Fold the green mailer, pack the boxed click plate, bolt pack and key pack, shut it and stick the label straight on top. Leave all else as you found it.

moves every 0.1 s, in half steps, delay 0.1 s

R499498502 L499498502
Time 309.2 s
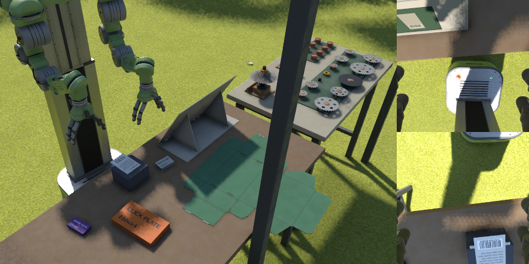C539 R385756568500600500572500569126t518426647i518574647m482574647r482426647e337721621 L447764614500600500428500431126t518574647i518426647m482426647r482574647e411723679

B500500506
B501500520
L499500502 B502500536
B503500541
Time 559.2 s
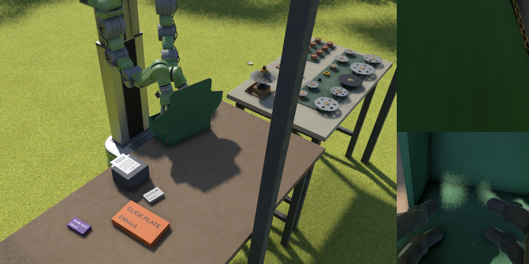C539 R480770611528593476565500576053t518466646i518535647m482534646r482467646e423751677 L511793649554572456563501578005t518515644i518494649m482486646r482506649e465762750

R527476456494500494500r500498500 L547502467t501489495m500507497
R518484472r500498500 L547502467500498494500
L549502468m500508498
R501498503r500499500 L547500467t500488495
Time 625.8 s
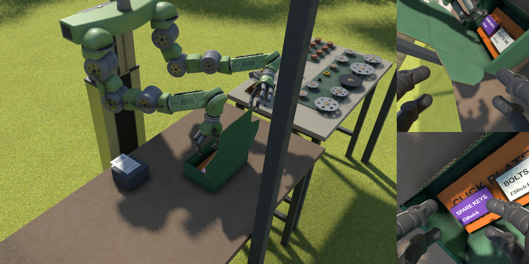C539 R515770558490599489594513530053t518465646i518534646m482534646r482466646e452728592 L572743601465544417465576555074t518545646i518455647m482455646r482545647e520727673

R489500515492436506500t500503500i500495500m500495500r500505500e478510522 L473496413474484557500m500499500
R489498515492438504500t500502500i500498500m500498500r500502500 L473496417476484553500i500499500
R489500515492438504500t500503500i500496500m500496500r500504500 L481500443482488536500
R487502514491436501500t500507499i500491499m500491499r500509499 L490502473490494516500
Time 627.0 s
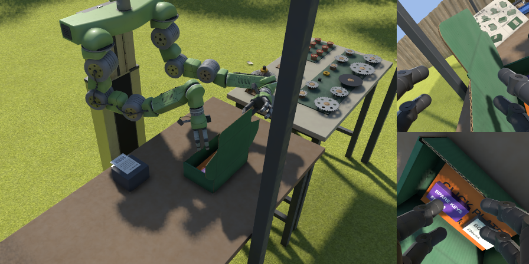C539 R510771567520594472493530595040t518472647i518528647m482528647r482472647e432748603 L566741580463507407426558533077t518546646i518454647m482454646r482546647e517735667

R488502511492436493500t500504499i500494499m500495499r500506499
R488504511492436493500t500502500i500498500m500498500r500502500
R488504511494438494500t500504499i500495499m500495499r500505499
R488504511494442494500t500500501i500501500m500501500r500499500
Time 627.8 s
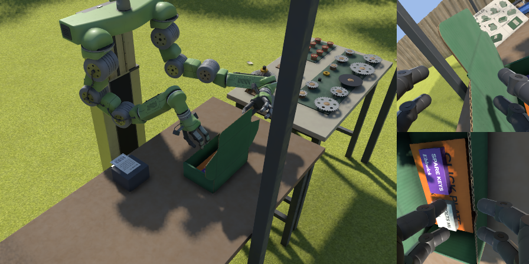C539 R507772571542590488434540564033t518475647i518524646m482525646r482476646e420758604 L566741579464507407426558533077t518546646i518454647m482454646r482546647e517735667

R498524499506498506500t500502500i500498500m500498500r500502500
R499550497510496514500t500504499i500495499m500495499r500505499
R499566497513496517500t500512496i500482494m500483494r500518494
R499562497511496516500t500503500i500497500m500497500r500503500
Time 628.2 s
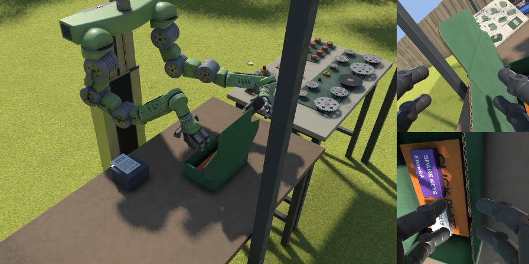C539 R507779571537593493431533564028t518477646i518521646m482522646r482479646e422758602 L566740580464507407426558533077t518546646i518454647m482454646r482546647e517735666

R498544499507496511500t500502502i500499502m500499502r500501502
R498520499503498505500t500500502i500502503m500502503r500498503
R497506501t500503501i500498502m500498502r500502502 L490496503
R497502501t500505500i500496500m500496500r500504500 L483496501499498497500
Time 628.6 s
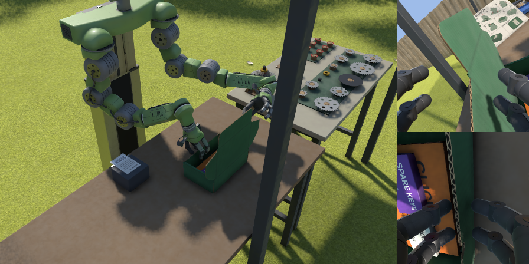C539 R507787571530595498427524564019t518482646i518517646m482517646r482483646e424758602 L566741579464507407426558533077t518546646i518454647m482454646r482546647e517736667

R498500499500500500500t500505500i500496500m500495500r500505500 L471498480497496497500
R498500499t500505500i500494500m500495500r500506500 L459500459496494494500
Rt500505500m500495500r500505500 L453502446496494494500
Rt500505500i500495500m500495500r500505500 L453500446494494494500
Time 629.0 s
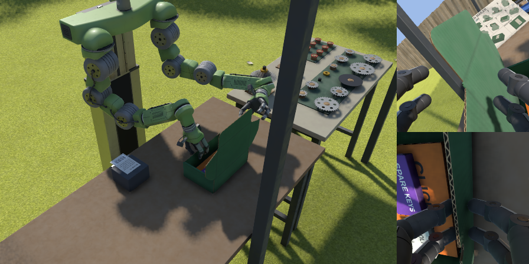C539 R507788571530595498427524564008t518488647i518512647m482512647r482489647e424758602 L560741574467506406427561530077t518546646i518454647m482454646r482546647e510740666

R498500499502500501500t500505500i500500499m500495500r500506500 L460498455491494489500
Rt500505500m500495500r500505500 L470500469489496482500
Rt500505497i500491496m500492496r500508496 L483500488487498475500
R497502501t500514492i500476488m500477487r500522487 L490500503487500468500
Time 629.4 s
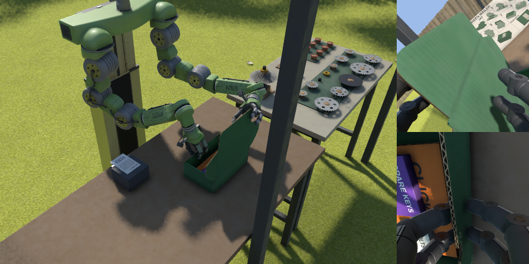C539 R507788571530596499427523565002t519493647i518511646m482510648r482493647e424758601 L553741566470503405432570523077t518547646i518454647m482454646r482546647e505743664

R497504501t500523485i500465478m500465475r500533476 L495498509487500464500
Rt500524484i500464476m500463474r500536474 L497498509487500464500
R498502499i500465478m500465476 L497496509485500463500
R498502499500500500500t500524485i500466478r500535475 L495496509486502461500
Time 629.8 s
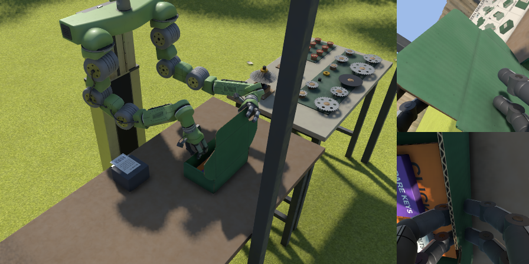C539 R507788571529596499427523565000t518494645i518507645m482507645r482494646e424758601 L553741567471502404449584517077t518547646i518454647m482454646r482546647e504745665

L494500511488500462500
L496502511488500462500
L494506513486500461500r500496500
L493508515486500459500r500494500
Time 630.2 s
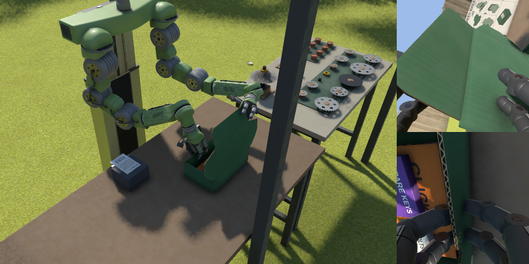C539 R507788571529596499427523565000t518494645i518506645m482507645r482494646e424758601 L552741569470500405472596509078t518547646i518452646m482454646r482550647e503748666

L492510516487498458500r500493500
L492512516488498456500i500503500r500493500e488510511
Re505506497 L495516515489498456500r500493500
L496522513491498457500i500503501r500494500
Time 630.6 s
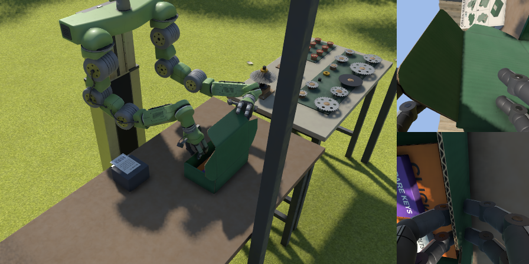C539 R507788571529596499427523564000t518494645i518506645m482507645r482494646e424758601 L550743572470500405498600501079t518547646i518452646m482454646r482548646e501751668

L496532511494500462500i500504501
L492540510498500470500
L485548506506500487500i500508500r500503500
L482558498514498503500i500510500r500506500
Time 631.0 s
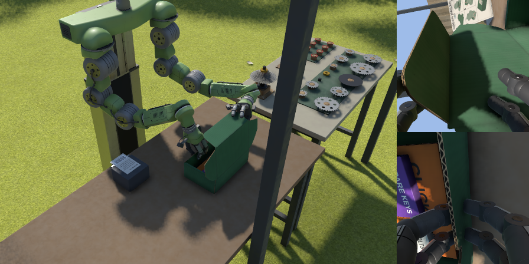C539 R507788571529596498427523564000t518494645i518506645m482507645r482494646e424758601 L549749575470504405523597497084t518547646i518447647m482454646r482539646e498754670

L494560487515498505500i500512500r500505500
L507556479512500502500i500512500r500504500
L508538484511500504500i500511500m500510501
L499514497509498510500m500517502
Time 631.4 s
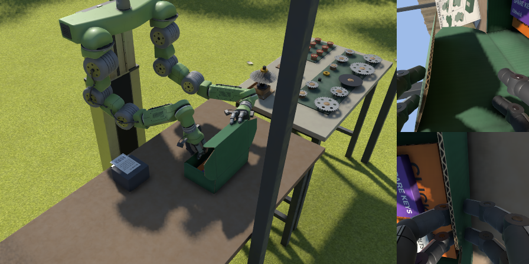C539 R507788571529596498427523564000t518494645i518506645m482507645r482494646e424758601 L549758573471509405521598503078t518547646i518453646m482440645r482545646e499755669

L488480517m500522502
Rt500519489i500474485m500473484r500528482 L485460533505500504500m500523501
Rt500507497i500490496m500490496r500510495 L509452543509500505500i500501500m500520500
Rt500499500i500501500m500501500r500499500 L537454546514498509500i500499500m500515499
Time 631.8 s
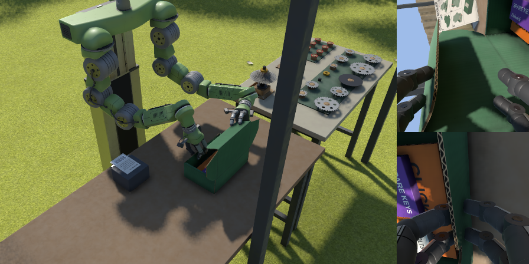C539 R507788571529596499427523564000t518494645i518507645m482507645r482494646e424758601 L547754576471512405517598508071t518547646i518460646m482455647r482546646e497753671

Rt500499500m500501500 L554456548518498510500i500496500
Rt500501500m500499500r500501500 L554460548518498510500i500495500m500505500
Rt500501500m500500499r500501500 L545464541516498510500i500496500m500495501
Rt500499499i500502500m500502499r500499499 L532472530512498508500i500497500m500490501
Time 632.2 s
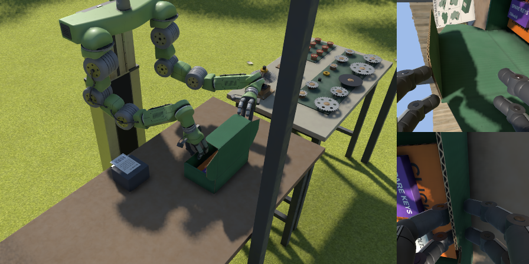C539 R507788571529596499427523565001t518492646i518508645m482509646r482492647e424758601 L558746586471521407510598519075t518547646i518456647m482465646r482546646e506746672

Rt500491499i500510501m500510500r500490499 L516482516m500490500
R497500501t500483499i500519501m500517501r500482499
Rt500481500i500518501m500517501r500480500
Rt500489501i500511501m500511501r500487501
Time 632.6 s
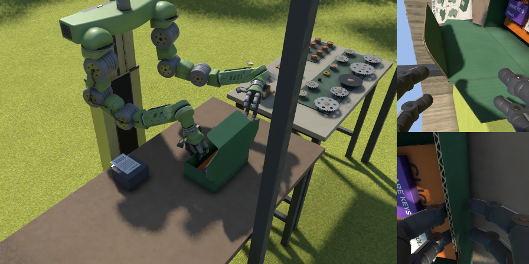C539 R507789571529596499427523565018t518483646i518517646m482517646r482484646e424758601 L561743589471524407507597523077t518547646i518454647m482455646r482546646e508744672

Rr500495501
hold
hold
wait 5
R498464499494502492500 L502496513499508478500t500497500i500503500m500503500r500497500
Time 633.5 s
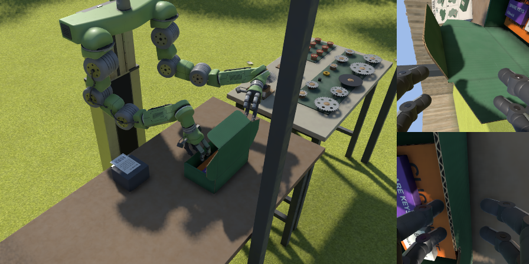C539 R507789571529596499427523565039t518472647i518527647m482528647r482472647e424758601 L561743589471524407507597523077t518547646i518454647m482454646r482546646e508744672

R499430497489502482500 L507492523500516456500t500491500i500512500m500512500r500488500
R499418491496504475500 L511490531500518445500t500496500i500504500m500504500r500496500
R498430480509504473500 L512490534500520445500t500491500i500513499m500513499r500487499
R498444463527504469500 L511492531500520445500t500499500i500499500m500499500r500501500
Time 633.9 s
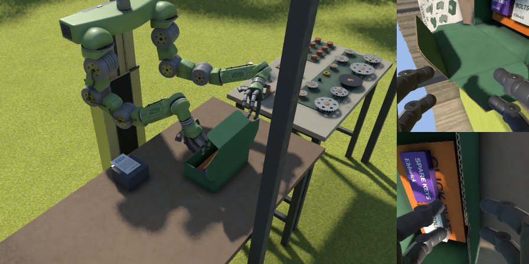C539 R508778570539592494431533565039t518472647i518527647m482528647r482472647e422757602 L563743593470531410532592521064t518541646i518461647m482461646r482539646e510743673

R498454451541504467500 L512492527500520445500t500498500i500501500m500501500r500499500
R497456446546504465500 L513494525500520445500
R497456446546504465500i500501500 L512494521500520445500t500497500i500502500m500502500r500498500
R496458448546504465500 L513498504500518445500t500496500i500506500m500505500r500495500
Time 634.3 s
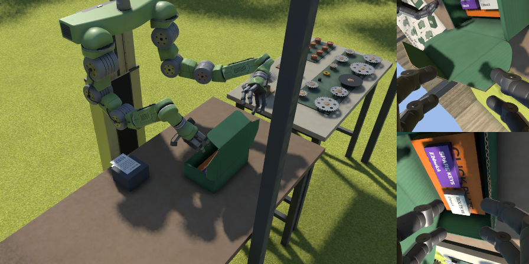C539 R508767562559580514441530575039t518472647i518527647m482528647r482472647e420755596 L566742599472542414568572513060t518538646i518463646m482463646r482537646e513741674

R496458448548506465500 L515504488500518445500t500489498i500516497m500516497r500484497
R496458448548506464500 L518508479502520446500t500497500i500502500m500502500r500497500
R495458446545504467500 L518506479502520446500t500493500i500509499m500509499r500491499
R486452436530502487500 L518506479500520445500t500501501i500496501m500496501r500504501
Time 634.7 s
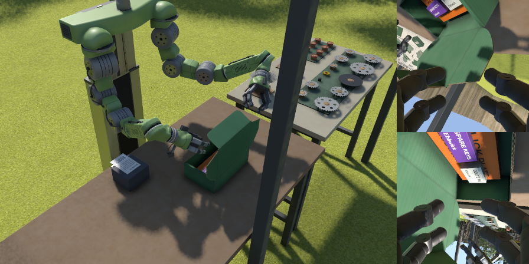C539 R509757551576555535450517585040t518472647i518528647m482528647r482472647e419754587 L570743598479552417591541502041t518530645i518473645m482473645r482527645e515741672

R474444426515498511500t500499500m500501500r500499500 L517508480500518445500t500499501i500499501m500499501r500501501
R465436416500494532500 L514506484500516451500
R463438409492492542500 L511504487498514461500
R477454406488500534500 L506502494499508477500
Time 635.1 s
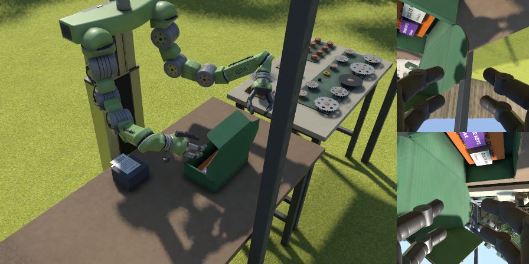C539 R504747536574552543448503586041t518471647i518528647m482528647r482472647e423743572 L574745594488558419599504489043t518530647i518471647m482471646r482529646e516743669

R498480406492512518500i500501500m500501500 L501500498
R523510406492526497500
R537526409493532483500 L497498501
R529526440493524483500
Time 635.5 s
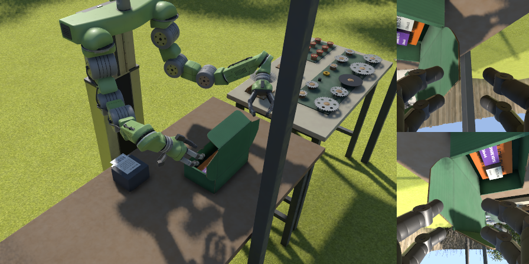C539 R503742516569563536454500589042t518471647i518529647m482529647r482471647e428730558 L575745593492559420599494485043t518530647i518471647m482471646r482529646e516744668

R512512477
hold
hold
hold
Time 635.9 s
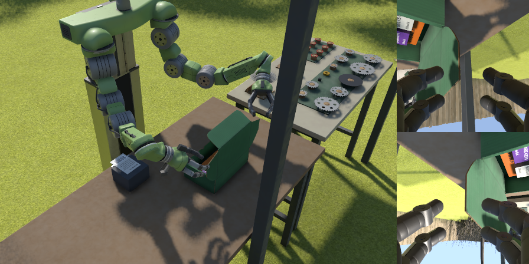C539 R507745508576559527463506593042t518471647i518529647m482529647r482471647e427734557 L575745593492559420599494485043t518530647i518471647m482471646r482529646e516744668

hold
R499500502
R501500504 L499498502
hold
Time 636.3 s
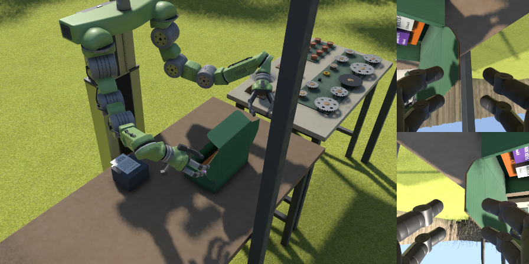C539 R507745508576559526463506593042t518471647i518529647m482529647r482471647e427735557 L575745593491559420599494485043t518530647i518471647m482471646r482529646e516744668

L499498504
hold
hold
R516518520502500501500t500501500i500499500m500499500r500501500 L485518482t500497499i500503499m500503499r500497499
R534536537t500502500i500497500m500497500r500502500 L472536463t500493498i500510498m500509498r500491498
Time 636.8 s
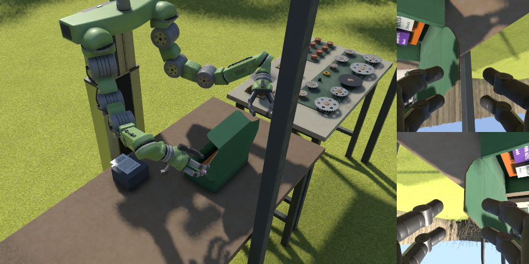C539 R508745508576559526463506593042t518471647i518529647m482529647r482471647e428735557 L575745593492559420599494485043t518530647i518471647m482471646r482529646e516744668

R538544543t500505499i500492498m500492498r500508498 L467544455501500503500t500498500i500502500m500502500r500498500
R531536538t500502500i500498500m500498500r500502500 L470536463t500492498i500512497m500511497r500489497
R521526530t500504499i500494499m500494499r500506499 L477526475500498500500t500500501i500500501m500499501r500501501
R509516522t500512497i500483495m500483495r500517495 L482516485t500496499i500506499m500506499r500494499
